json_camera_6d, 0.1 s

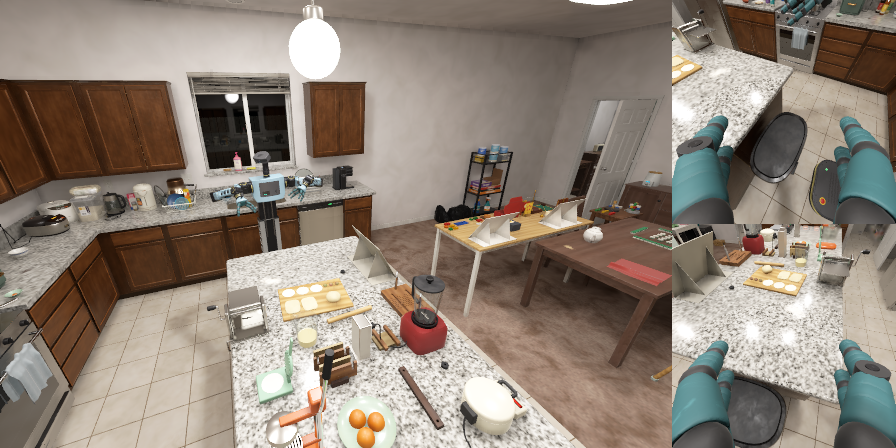R -695 -95 2181, 51 78 -37, -79 26 -56, 112, tips 19 -66 131, 19 66 131, -19 66 131, -19 -66 131. L -361 -235 2484, -54 78 -32, -74 -26 62, 112, tips 19 66 131, 19 -66 131, -19 -66 131, -19 66 131. Base. Camera 1127, -2 -92 -40
{"right": {"position": [-0.695, -0.095, 2.181], "rotation": [0.339, -0.572, -0.747, -0.790, 0.258, -0.556], "gripper": 0.112, "thumb": [0.019, -0.066, 0.131], "index": [0.019, 0.066, 0.131], "middle": [-0.019, 0.066, 0.131], "ring": [-0.019, -0.066, 0.131]}, "left": {"position": [-0.361, -0.235, 2.484], "rotation": [-0.402, -0.572, -0.714, -0.739, -0.257, 0.622], "gripper": 0.112, "thumb": [0.019, 0.066, 0.131], "index": [0.019, -0.066, 0.131], "middle": [-0.019, -0.066, 0.131], "ring": [-0.019, 0.066, 0.131]}, "base": [0.000, 0.000, 0.000]}

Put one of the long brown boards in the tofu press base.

{"right": {"position": [-0.695, -0.095, 2.181], "rotation": [0.339, -0.573, -0.747, -0.790, 0.258, -0.556], "gripper": 0.112, "thumb": [0.019, -0.066, 0.131], "index": [0.019, 0.066, 0.131], "middle": [-0.019, 0.066, 0.131], "ring": [-0.019, -0.066, 0.131]}, "left": {"position": [-0.361, -0.235, 2.484], "rotation": [-0.402, -0.573, -0.714, -0.739, -0.258, 0.622], "gripper": 0.112, "thumb": [0.019, 0.066, 0.131], "index": [0.019, -0.066, 0.131], "middle": [-0.019, -0.066, 0.131], "ring": [-0.019, 0.066, 0.131]}, "base": [-0.001, -0.032, 0.033]}
